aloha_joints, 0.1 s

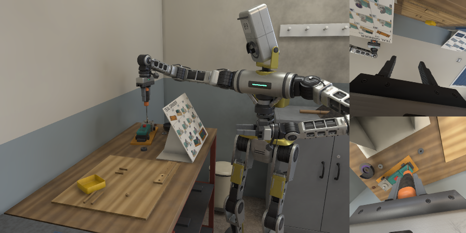R joints 111 84 -91 83 -89 110 -102, 370 -537 267, 1 1 -100, 98 19 1, 29. L joints 60 63 -90 128 -85 -14 149, 409 46 215, 50 -87 0, 87 50 0, 60. Torso joints 466. Base. Camera 1433 539 584, -74 -61 -27, -63 77 -1
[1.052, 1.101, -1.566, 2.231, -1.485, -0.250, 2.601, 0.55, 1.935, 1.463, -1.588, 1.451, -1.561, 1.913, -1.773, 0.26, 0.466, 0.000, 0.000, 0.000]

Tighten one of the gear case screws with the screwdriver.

[1.051, 1.101, -1.566, 2.228, -1.496, -0.251, 2.613, 0.55, 1.942, 1.539, -1.568, 1.472, -1.595, 1.944, -1.898, 0.17, 0.466, 0.000, 0.000, 0.000]
